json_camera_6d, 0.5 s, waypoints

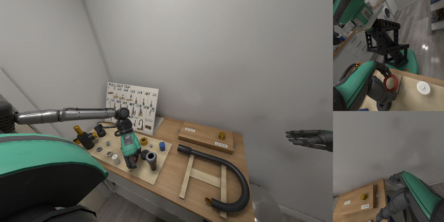R 501 107 438, -74 20 64, 63 -11 77, 96, tips 15 -12 123, 21 106 124, 4 106 125, -13 107 122, -28 104 102. L -166 230 526, 3 80 60, -39 -54 75, 49, tips 15 -14 124, 24 -78 125, 6 -78 125, -10 -41 57, -22 -42 51. Base. Head 32 31. Camera 1341, -5 -81 -59
{"right": {"position": [0.501, 0.107, 0.438], "rotation": [-0.227, -0.973, 0.047, 0.629, -0.110, 0.769], "gripper": 0.096, "thumb": [0.015, -0.012, 0.123], "index": [0.021, 0.106, 0.124], "middle": [0.004, 0.106, 0.125], "ring": [-0.013, 0.107, 0.122], "little": [-0.028, 0.104, 0.102]}, "left": {"position": [-0.166, 0.230, 0.526], "rotation": [-0.919, 0.261, -0.297, -0.394, -0.537, 0.746], "gripper": 0.049, "thumb": [0.015, -0.014, 0.124], "index": [0.024, -0.078, 0.125], "middle": [0.006, -0.078, 0.125], "ring": [-0.010, -0.041, 0.057], "little": [-0.022, -0.042, 0.051]}, "base": [0.000, 0.000, 0.000], "head": [0.566, 0.547]}

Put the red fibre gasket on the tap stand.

{"right": {"position": [0.502, 0.106, 0.438], "rotation": [-0.227, -0.973, 0.047, 0.629, -0.109, 0.769], "gripper": 0.096, "thumb": [0.015, -0.012, 0.123], "index": [0.021, 0.106, 0.124], "middle": [0.004, 0.106, 0.125], "ring": [-0.013, 0.107, 0.122], "little": [-0.028, 0.104, 0.102]}, "left": {"position": [-0.111, 0.131, 0.504], "rotation": [-0.738, 0.339, -0.584, -0.651, -0.588, 0.481], "gripper": 0.034, "thumb": [0.015, -0.029, 0.122], "index": [0.023, -0.070, 0.124], "middle": [0.006, -0.070, 0.123], "ring": [-0.011, -0.042, 0.056], "little": [-0.022, -0.042, 0.051]}, "base": [0.000, 0.000, 0.000], "head": [0.566, 0.547]}
